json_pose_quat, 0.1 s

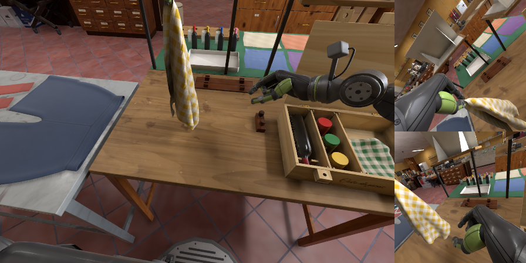R 510 -96 224, -11 81 -58, 99 13 -1, 13, tips 15 27 125, 15 66 125, 7 43 74, -10 40 66, -22 39 59. L 534 129 441, 13 16 -98, -99 5 -12, 0, tips 14 -40 125, 17 -52 126, 6 -45 63, -10 -43 56, -22 -42 51. Base. Head 8 50. Camera 99 10 533, 63 9 -77, 14 -99 0
{"right": {"position": [0.510, -0.096, 0.224], "rotation": [0.348, -0.586, -0.667, -0.300], "gripper": 0.013, "thumb": [0.015, 0.027, 0.125], "index": [0.015, 0.066, 0.125], "middle": [0.007, 0.043, 0.074], "ring": [-0.010, 0.040, 0.066], "little": [-0.022, 0.039, 0.059]}, "left": {"position": [0.534, 0.129, 0.441], "rotation": [0.102, -0.689, 0.718, 0.014], "gripper": 0.000, "thumb": [0.014, -0.040, 0.125], "index": [0.017, -0.052, 0.126], "middle": [0.006, -0.045, 0.063], "ring": [-0.010, -0.043, 0.056], "little": [-0.022, -0.042, 0.051]}, "base": [0.000, 0.000, 0.000], "head": [0.141, 0.873]}

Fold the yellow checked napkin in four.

{"right": {"gripper": 0.012, "little": [-0.021, 0.039, 0.059]}, "left": {"position": [0.533, 0.132, 0.441], "rotation": [0.156, -0.680, 0.714, 0.053], "thumb": [0.017, -0.059, 0.118], "index": [0.020, -0.033, 0.118], "middle": [0.007, -0.045, 0.063], "ring": [-0.011, -0.043, 0.056], "little": [-0.021, -0.041, 0.052]}, "head": [0.142, 0.873]}
